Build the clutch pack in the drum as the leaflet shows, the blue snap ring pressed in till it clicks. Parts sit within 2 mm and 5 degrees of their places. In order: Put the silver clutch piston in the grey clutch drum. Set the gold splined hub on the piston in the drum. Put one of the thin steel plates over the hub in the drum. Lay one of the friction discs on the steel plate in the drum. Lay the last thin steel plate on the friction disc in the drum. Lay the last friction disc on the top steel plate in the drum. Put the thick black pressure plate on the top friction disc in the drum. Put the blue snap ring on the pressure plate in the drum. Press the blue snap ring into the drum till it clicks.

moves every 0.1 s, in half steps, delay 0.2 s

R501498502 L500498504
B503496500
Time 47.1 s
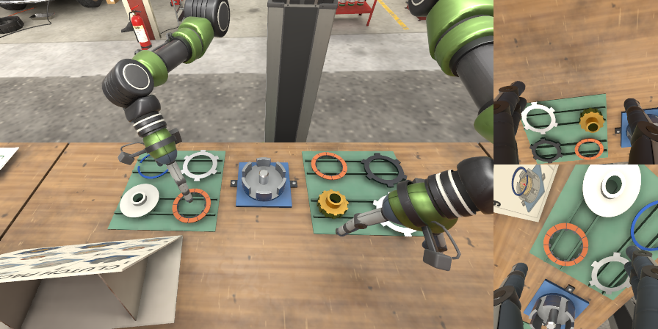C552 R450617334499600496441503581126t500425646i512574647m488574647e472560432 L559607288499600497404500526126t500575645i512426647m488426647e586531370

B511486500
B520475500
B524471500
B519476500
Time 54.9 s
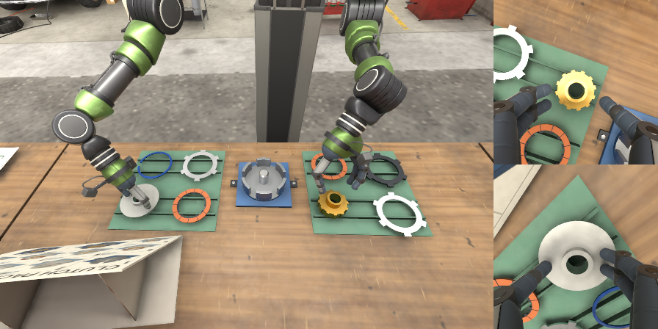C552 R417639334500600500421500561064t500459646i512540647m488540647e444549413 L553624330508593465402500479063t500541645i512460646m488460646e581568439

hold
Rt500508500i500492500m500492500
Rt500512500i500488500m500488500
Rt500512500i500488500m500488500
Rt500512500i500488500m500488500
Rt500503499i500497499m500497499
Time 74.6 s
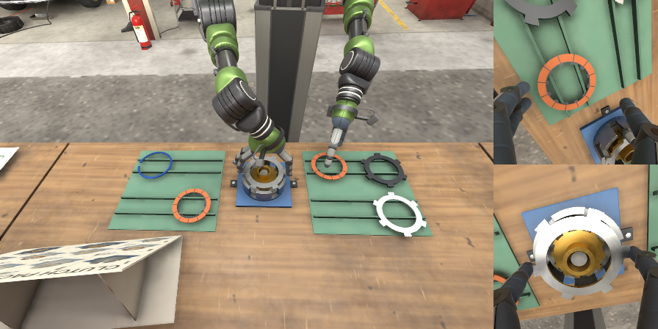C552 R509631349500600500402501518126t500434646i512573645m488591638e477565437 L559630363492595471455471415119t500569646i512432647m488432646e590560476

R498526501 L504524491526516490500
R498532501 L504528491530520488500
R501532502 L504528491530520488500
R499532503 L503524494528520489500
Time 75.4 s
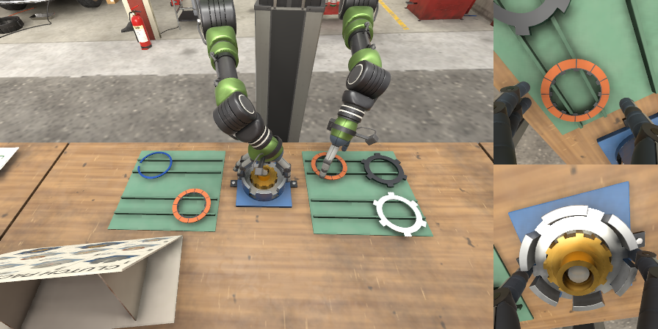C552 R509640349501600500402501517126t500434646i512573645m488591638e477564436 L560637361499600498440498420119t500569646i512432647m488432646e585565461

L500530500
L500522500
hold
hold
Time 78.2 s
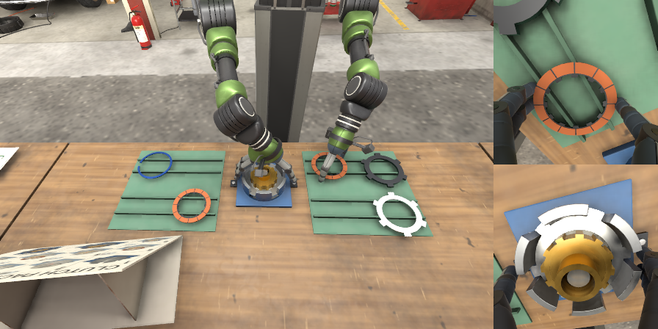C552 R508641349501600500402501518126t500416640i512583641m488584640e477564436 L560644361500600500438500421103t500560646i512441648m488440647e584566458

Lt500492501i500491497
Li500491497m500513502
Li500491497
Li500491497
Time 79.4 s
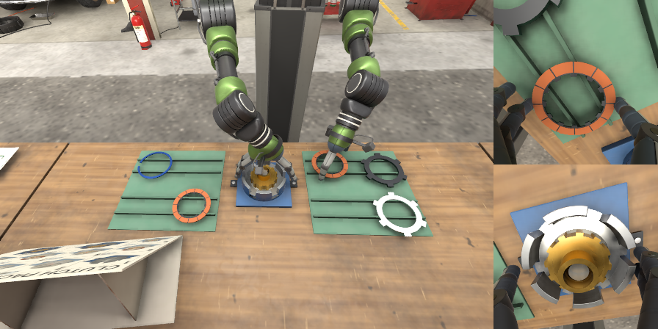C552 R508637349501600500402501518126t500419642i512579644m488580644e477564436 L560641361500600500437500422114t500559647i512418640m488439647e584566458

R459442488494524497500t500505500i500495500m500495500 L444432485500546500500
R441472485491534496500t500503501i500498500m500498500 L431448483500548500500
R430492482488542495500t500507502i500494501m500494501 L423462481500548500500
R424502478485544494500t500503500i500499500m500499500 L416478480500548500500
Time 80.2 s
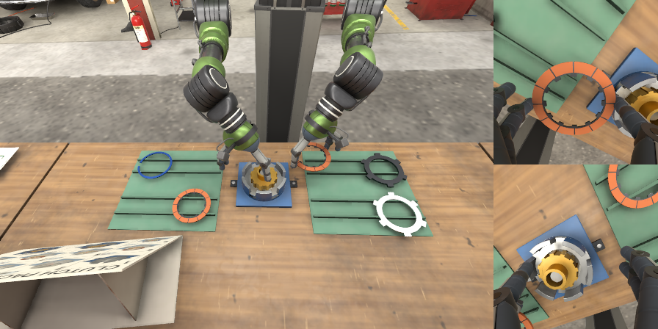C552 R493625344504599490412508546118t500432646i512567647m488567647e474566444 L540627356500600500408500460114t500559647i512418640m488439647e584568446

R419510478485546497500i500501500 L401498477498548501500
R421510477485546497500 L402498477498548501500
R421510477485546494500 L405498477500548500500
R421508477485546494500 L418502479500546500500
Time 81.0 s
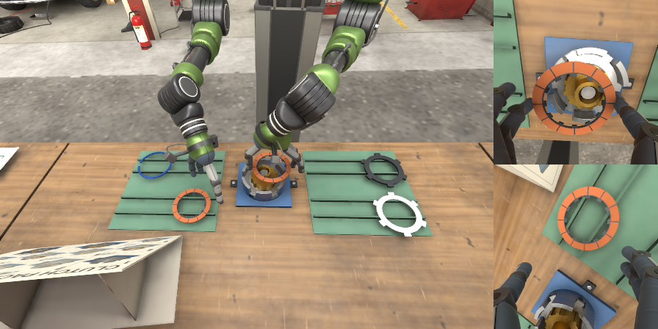C552 R467629336500596474446523581120t500431646i512568647m488568647e471567450 L511628348500600499400500510114t500559647i512418640m488439647e572566423

R455504489490526499500
R474502494495516498500 L496504500498500501500
hold
hold
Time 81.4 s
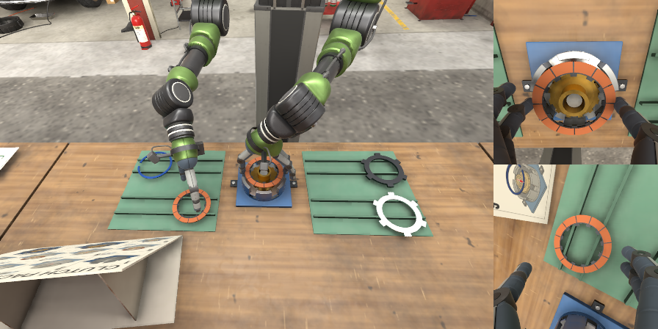C552 R457630333497595468462529588120t500431646i512568647m488568647e471567450 L507631347500600500401500514114t500559647i512418640m488439647e569565418

hold
hold
R501498502
hold
R503498501
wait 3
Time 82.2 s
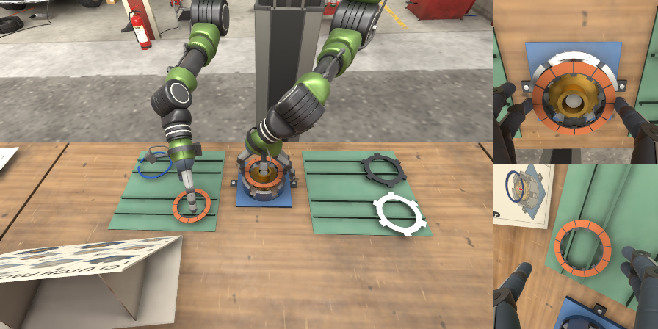C552 R456630332496595468464529589120t500431646i512568647m488568647e471567450 L507631347500600499401500514114t500559647i512418640m488439647e569565419

hold
L503500501
L503502501498500501500
L503508501
L502516503
L501522502
L501524502
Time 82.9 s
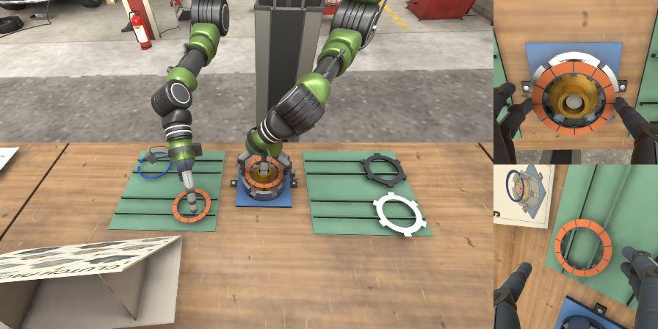C552 R457630332496595468464529589120t500431646i512568647m488568647e471567450 L507632347499600499401500514114t500559647i512418640m488439647e569565419

L501524502
L501522502
hold
hold
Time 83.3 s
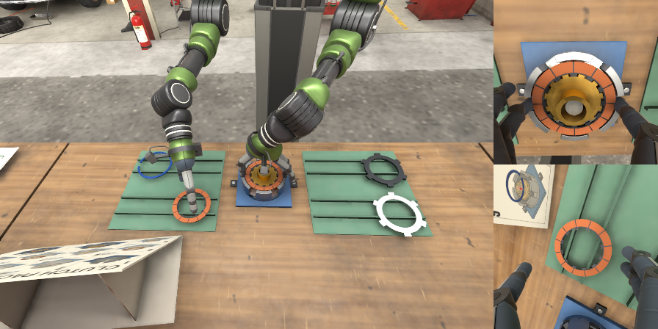C552 R457630332496595468464529589120t500431646i512568647m488568647e471567450 L507636347499600499401499514114t500559647i512418640m488439647e569565418

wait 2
L502500503t500494501i500498500m500510502
Lt500498500i500499500m500503501
Lt500501500m500499500
Lt500502500i500499499m500498500
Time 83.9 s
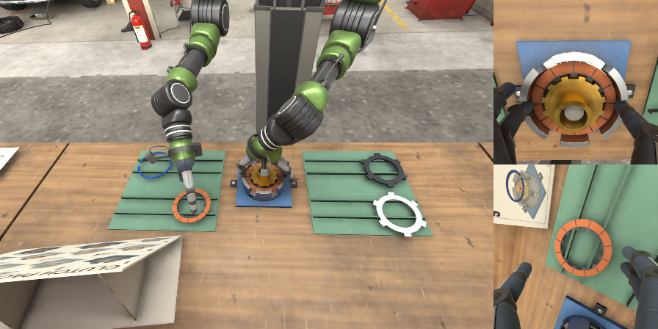C552 R457630332496595468464529589120t500431646i512568647m488568647e471567450 L507638347499600499401499514114t500559647i512417640m488439647e569565418

L501498502t500504500i500497498m500497500
Lt500504500i500495497m500496500
Lt500515498i500491495m500488498
Lt500518497i500493497m500489499
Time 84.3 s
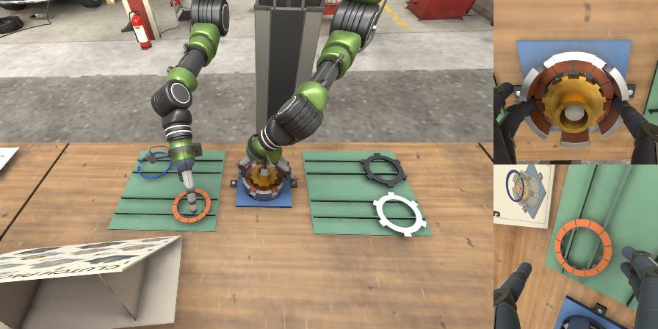C552 R457630332496595468464529589120t500431646i512568647m488568647e471567450 L507638347499600499401499514119t500561646i512416639m488436647e569565418

Lt500513497i500497498m500492499
Lt500504499i500502501
Lt500499500i500505503
Li500505504
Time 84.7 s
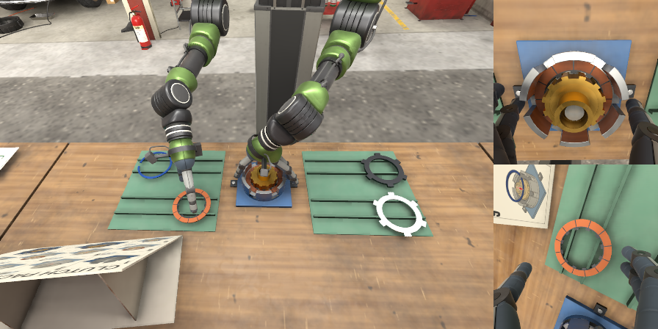C552 R457630332496595468464529589120t500431646i512568647m488568647e471567450 L507638347499600499401499514126t500579644i512408635m488424645e569565418

Li500506505
Li500507505
Li500507505
Li500507504
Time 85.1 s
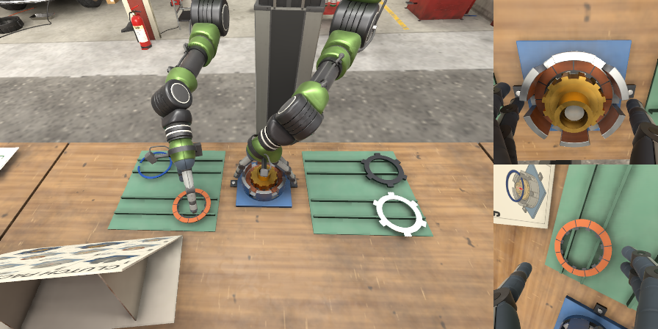C552 R457630332496595468464529589120t500431646i512568647m488568647e471567450 L507638347499600499401499514126t500578644i512413639m488423645e569565418

Li500506504
hold
hold
hold
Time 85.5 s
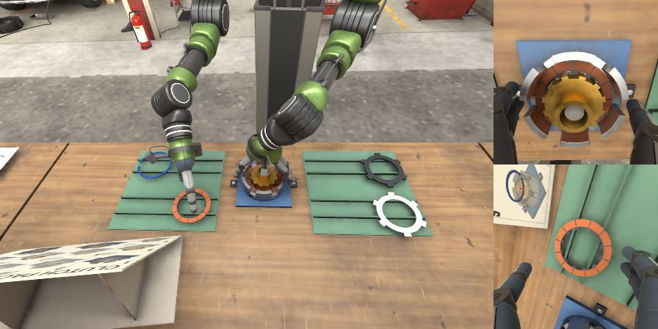C552 R457630332496595468464529589120t500431646i512568647m488568647e471567450 L507638347499600499401499514126t500578644i512421644m488423645e569565418

Li500501500
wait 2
L501474502t500502499i500498499m500498499
L504448500
L519424496497496499500i500498499
L541418491496490500500
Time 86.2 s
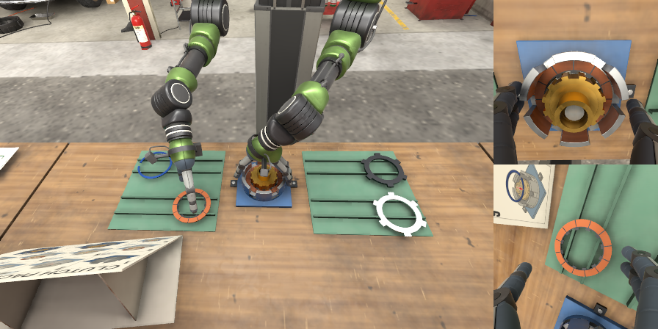C552 R457630332496595468464529589120t500431646i512568647m488568647e471567450 L507637347499600499401499514126t500578644i512424645m488423645e569565418

L577440482492482502500
L609470474489474504500
L631496468486468503500
L641508465486466503500
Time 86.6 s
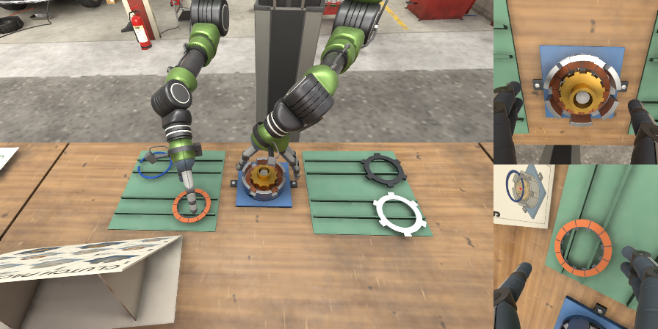C552 R457630332496595468464529589120t500431646i512568647m488568647e471567450 L512626346499600496401499510126t500579643i512422644m488422644e572566422

L643512464486466503500
L643512464486464503500
L641512465485464502500
L640512463485464502500
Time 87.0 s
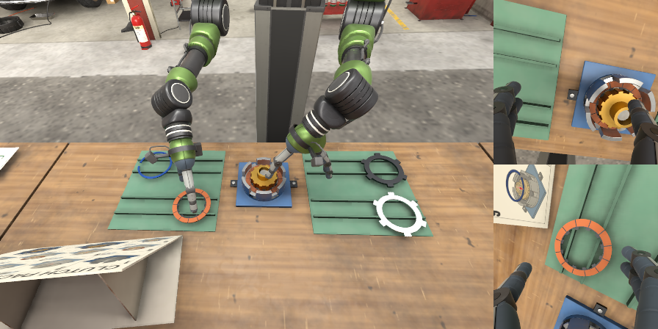C552 R457630332496595468464529589120t500431646i512568647m488568647e471567450 L533626340498599489400497493126t500579643i512422644m488422644e578568430

L641512465485466502500
L643514464485466502500
L641514465486466503500
L640514463486464503500
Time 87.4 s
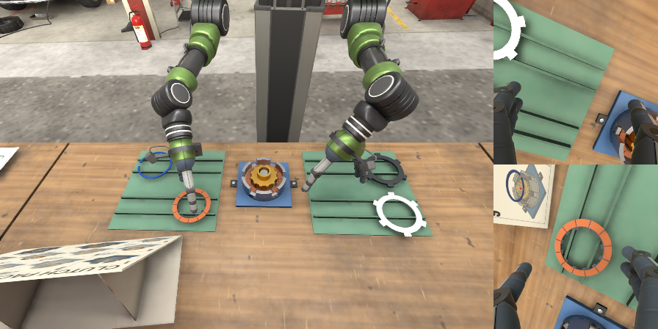C552 R457630332496595468464529589120t500431646i512568647m488568647e471567450 L555628333498598481404493474126t500579643i512422644m488422644e581568435

L638512464486466503500
L632512466485466502500
L612508472487472501500
L585506480489478501500
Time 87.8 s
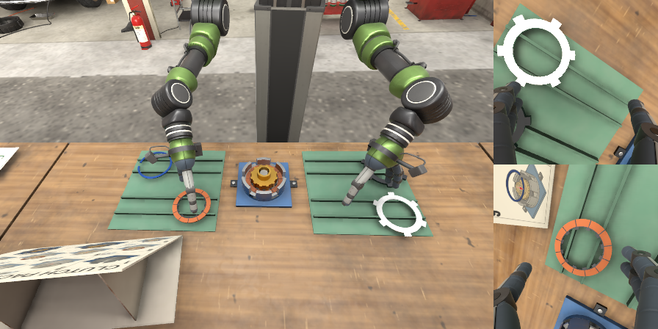C552 R457630332496595468464529589120t500431646i512568647m488568647e471567449 L577630327500596474411488457126t500579643i512422644m488422644e582568435

L553502489
hold
hold
L501500502
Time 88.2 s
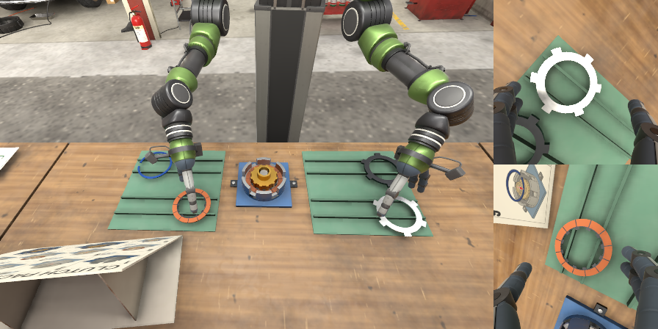C552 R457630332496595468464529589120t500431646i512568647m488568647e471567449 L593631323503595468417484446126t500579643i512422644m488422644e583568433

hold
hold
hold
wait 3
L497502499508498498500
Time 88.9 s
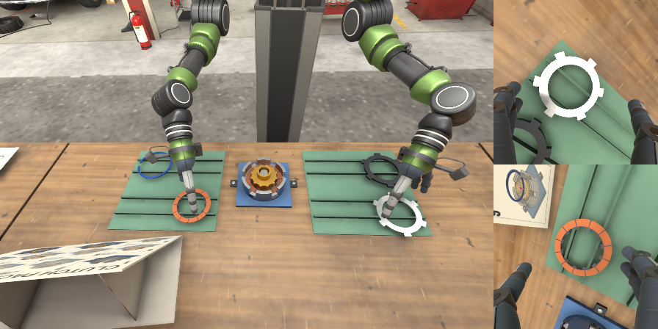C552 R457630332496595468464529589120t500431646i512568647m488568647e471567449 L594632323503595468418484446126t500579643i512422644m488422644e583568432

L498506497517498497500
L498512492528498496500
L501516490537498496500
L501516490541498496500
L501516490543498495500
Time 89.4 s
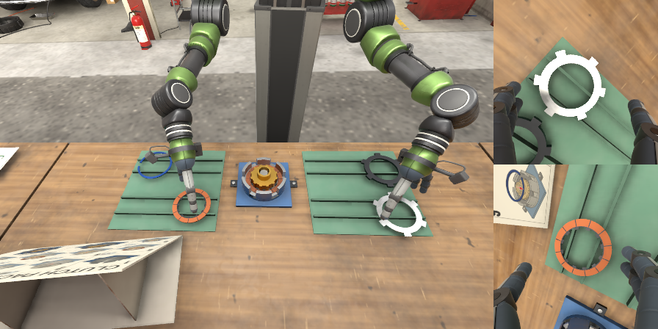C552 R457630332496595468464529589120t500431646i512568647m488568647e471567449 L594633322505597474418489444126t500579643i512422644m488422644e584568429

L501516493537498496500
L500516496530498497500
L499522498
L500528500
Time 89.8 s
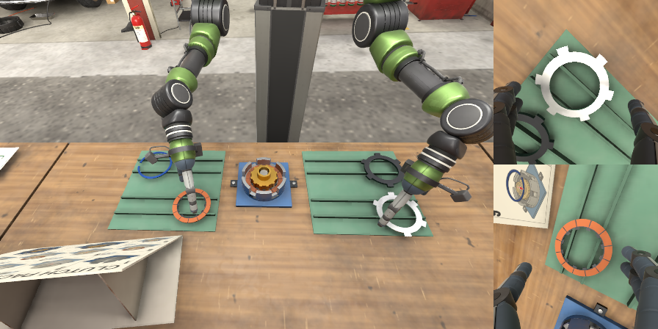C552 R457630332496595468464529589120t500431646i512568647m488568647e471567449 L594636321507600496418504442126t500580643i512422644m488422644e586566417

L504530503
L508526507
L515516510
L518508513
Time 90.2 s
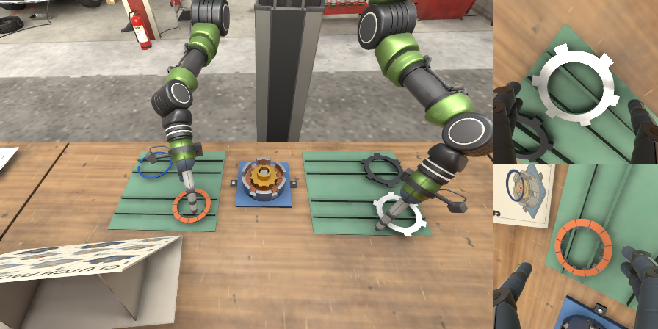C552 R457630332496595468464529589120t500431646i512568647m488568647e471567450 L594640321508600504419509442126t500580643i512422644m488422644e587564411

L522502515
L522500515
L523498517
L522498515
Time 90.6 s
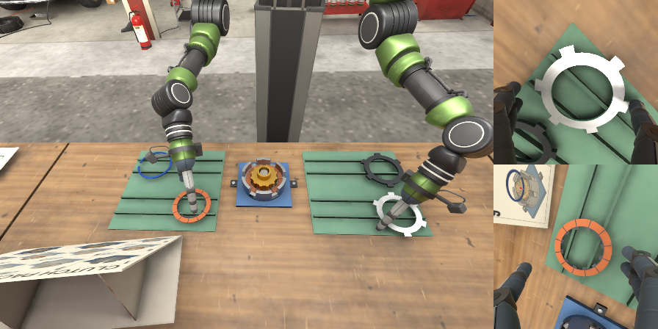C552 R457630332496595468464529589120t500431646i512568647m488568647e471567450 L597642322508600504419509442126t500580643i512422644m488422644e587564412

L519498514
L515500510499500503500t500499500
L507502505497500504500
L501504502497500506500
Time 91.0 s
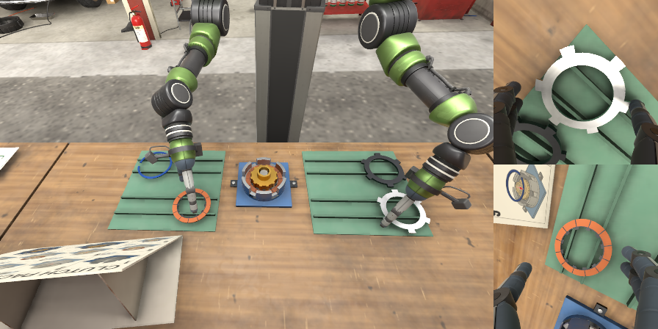C552 R457630332496595468464529589120t500431646i512568647m488568647e471567450 L600642324508600504419509442126t500580643i512422644m488422644e588565413

L497504499495500507500
L495504498495500507500
L495504498495500507500
L493504499495500507500
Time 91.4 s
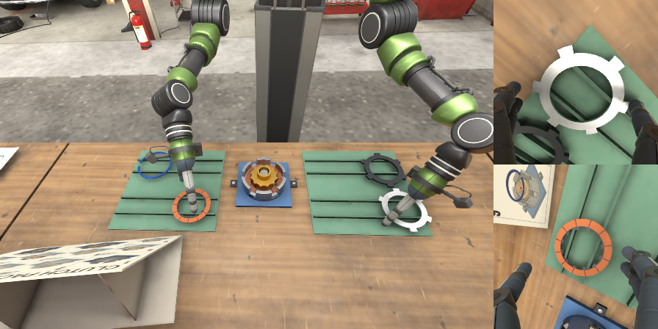C552 R457630332496595468464529589120t500431646i512568647m488568647e471567450 L601643325505600503419506442126t500579643i512422644m488422644e589565414

hold
hold
hold
hold
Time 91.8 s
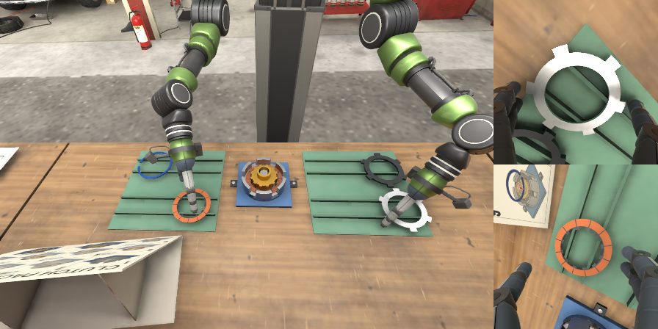C552 R457630332496595468464529589120t500431646i512568647m488568647e471567450 L600644324501600500418501442126t500579643i512422644m488422644e589565414

L498500501t500494502i500509502m500510502
L496500500501502502500t500490502i500513502m500513502
Lt500491502i500510502m500510502
L496498500t500493501i500501501m500506500
Lt500494502i500506502m500503501
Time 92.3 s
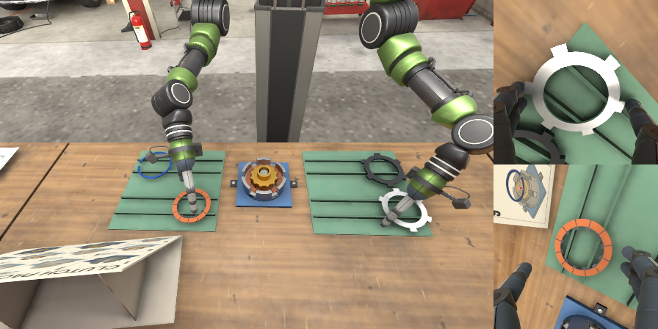C552 R457630332496595468464529589120t500431646i512568647m488568647e471567450 L600644324500600500418500442126t500574644i512429646m488430646e589565414

Lt500487504i500514504m500508502
Lt500480505i500522505m500513504
Lt500478505i500524505m500514503
Lt500479504i500526505m500513502
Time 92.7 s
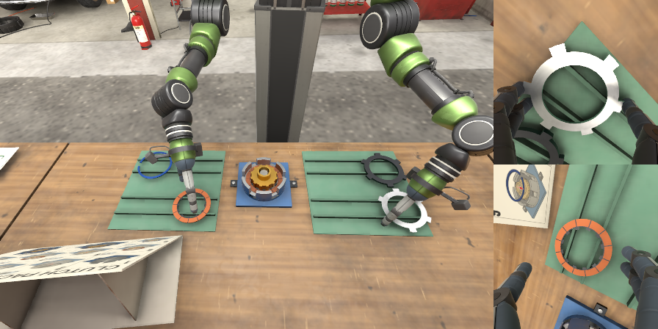C552 R457630332496595468464529589120t500431646i512568647m488568647e471567450 L599644324500600501418500443121t500570645i512428646m488436647e589564413

Li500527504
hold
Lm500511501
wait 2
Lt500481504m500498501
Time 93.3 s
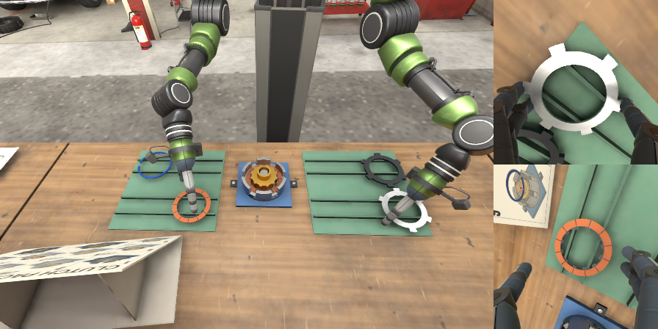C552 R457630332496595468464529589120t500431646i512568647m488568647e471567450 L599644324500600501418500443116t500568646i512429645m488440648e589564413

Lm500490498
Li500527505m500486496
Lm500486495
Li500528505m500486494
Lm500486494
hold
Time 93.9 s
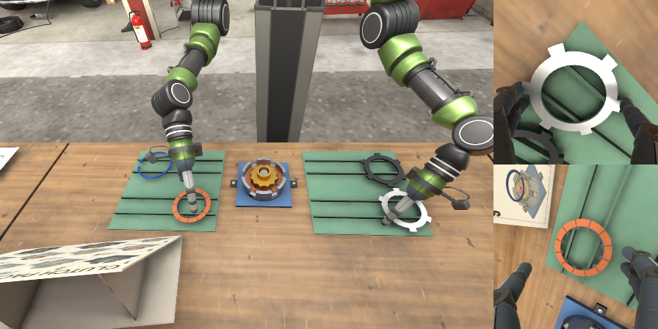C552 R457630332496595468464529589120t500431646i512568647m488568647e471567450 L599644324500600500418500443122t500567646i512428645m488427645e589564413

Lm500493497
Lm500494497
hold
hold
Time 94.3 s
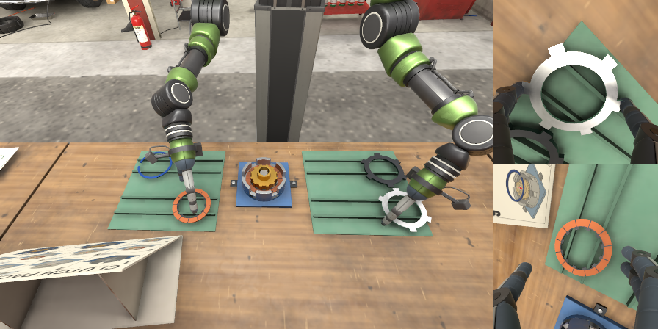C552 R457630332496595468464529589120t500431646i512568647m488568647e471567450 L599644324499600500418500443126t500567646i512428645m488412639e589564413

L495480503
L487460505501502497500
L466434510499508498500
L443420518499514498500
L414420527500518500500
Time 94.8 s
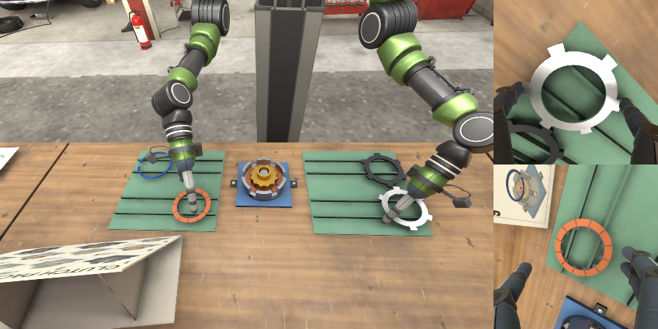C552 R457630332496595468464529589120t500431646i512568647m488568647e471567450 L598641324500600501418500443126t500567646i512428645m488410637e589565414

L394430532500520500500
L378452536500520500500
L372472537500522500500
L368488539501522502500
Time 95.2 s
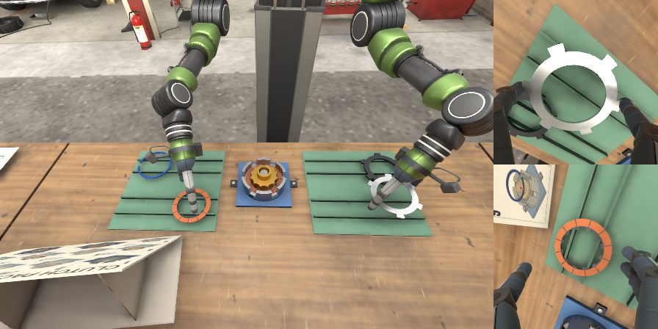C552 R457630332496595468464529589120t500431646i512568647m488568647e471567450 L585629327501600500413501451126t500567646i512428645m488410637e585566420

L367496540499522503500
L366498538499520503500
L365500541499520503500
L364498539498520501500
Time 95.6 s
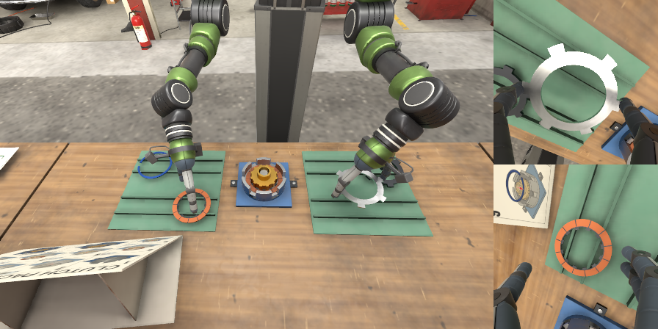C552 R457630332496595468464529589120t500431646i512568647m488568647e471567450 L564627333501600500408501462126t500567646i512428645m488410637e581567426

L364500539498520501500
L365498541498520501500
L367500540501520502500
L367498540501520502500
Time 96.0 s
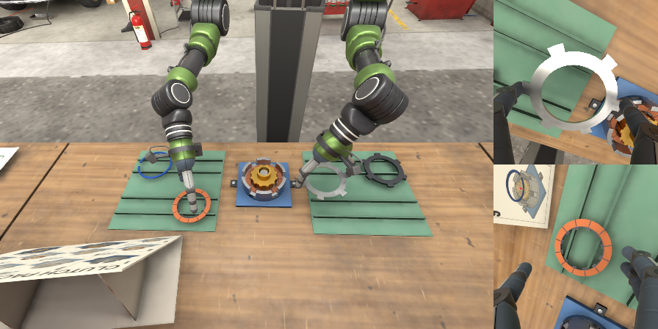C552 R457630332496595468464529589120t500431646i512568647m488568647e471567450 L543627339501600499404501472126t500567646i512428645m488410637e579568429

L366500538501520502500
L372504537499522503500
L382508534499520503500
L410520527499516503500
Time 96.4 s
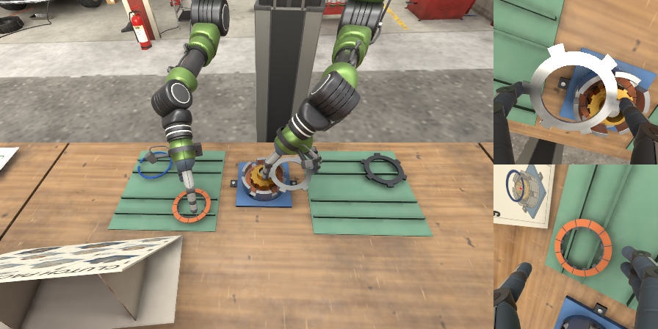C552 R457630332496595468464529589120t500431646i512568647m488568647e471567450 L524627344501600500402501482126t500567646i512428645m488410637e576567427

L437526519
L468524513
hold
L497504504
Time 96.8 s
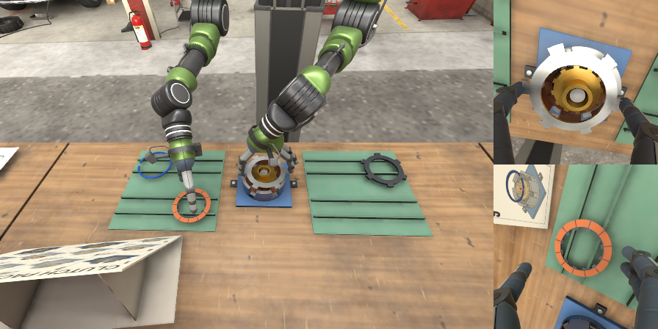C552 R457630332496595468464529589120t500431646i512568647m488568647e471567450 L507631349500600499400500491126t500567646i512428645m488410637e572567424

hold
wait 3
L503498501
hold
hold
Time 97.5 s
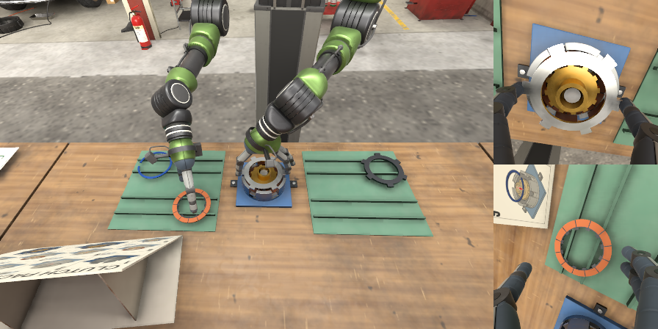C552 R457630332496595468464529589120t500431646i512568647m488568647e471567450 L506632349499600499400499492126t500567646i512428645m488410637e571566423

R500504500509500500500 L504502500501500502500
R500512496518500499500 L505506502
R499522489530500497500 L505514502503502501500
R498530485537498497500 L503520501
R498532485541498496500 L503524501
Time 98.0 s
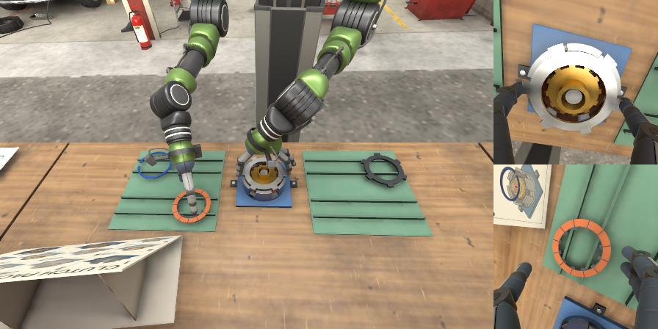C552 R457631332497596471464526590120t500431646i512568647m488568647e470567448 L506632349499600499400499492126t500567646i512428645m488410637e571566423

R499530487539498496500 L502524499
R500530491530498497500 L501524502
R500530496520500498500 L501522502
R500534500 L502516503
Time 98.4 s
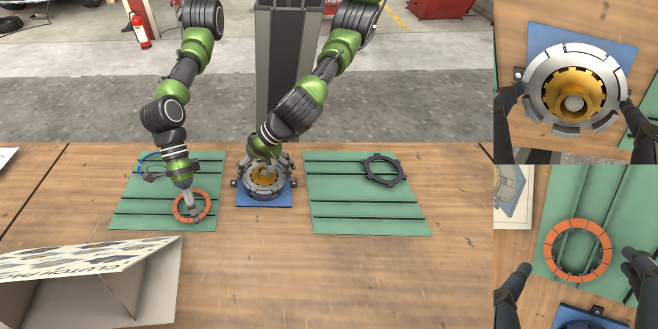C552 R456637330499600494464506593120t500431646i512568647m488568647e468564435 L507637349499600501400499492126t500567646i512428645m488410637e571566422

R501534502
R503524501
hold
hold
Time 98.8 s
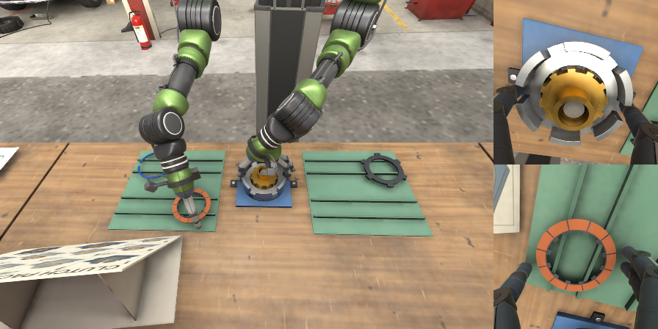C552 R456642330500600500464500593120t500431646i512568647m488568647e466562428 L507639349499600500400499493126t500567646i512428645m488410637e571566422

R501500502 L503500501
hold
hold
R501500502500498500500t500508500i500492500m500492500 Lt500491502i500514503m500498499
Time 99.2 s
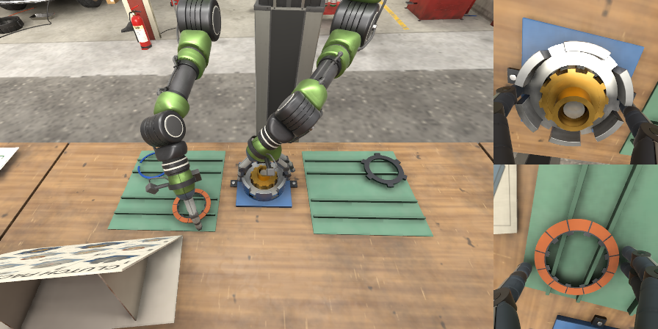C552 R456643329500600500464500593120t500431646i512568647m488568647e466561427 L507639349499600500400499493126t500567646i512428645m488410637e571566422

Rt500512500i500488500m500488500 Lt500499500i500500501m500501500
Rt500511500i500489500m500489500 Lt500501500i500498500m500499499
Rt500500501i500501500m500501500 Lt500502501i500497500m500497498
Rt500504502i500498501m500500501 Lt500503501i500497500m500495496
